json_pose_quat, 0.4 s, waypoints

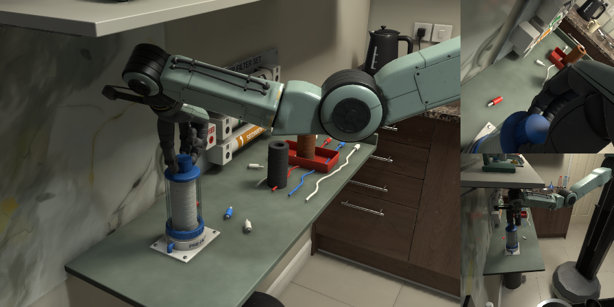R 773 -129 207, 0 0 -100, -27 -96 0, 34, tips 21 29 148, 31 82 150, 8 82 150, -13 52 67. Camera 511 745 646, 16 -89 -42, -98 -17 0
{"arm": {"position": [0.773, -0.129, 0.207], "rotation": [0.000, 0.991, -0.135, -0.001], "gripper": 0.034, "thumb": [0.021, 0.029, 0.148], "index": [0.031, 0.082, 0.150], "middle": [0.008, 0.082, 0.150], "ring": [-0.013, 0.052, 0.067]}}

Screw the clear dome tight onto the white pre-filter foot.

{"arm": {"position": [0.772, -0.130, 0.207], "rotation": [0.000, 0.992, -0.125, -0.001], "gripper": 0.036, "thumb": [0.021, 0.028, 0.148], "index": [0.031, 0.083, 0.150], "middle": [0.008, 0.083, 0.150]}}
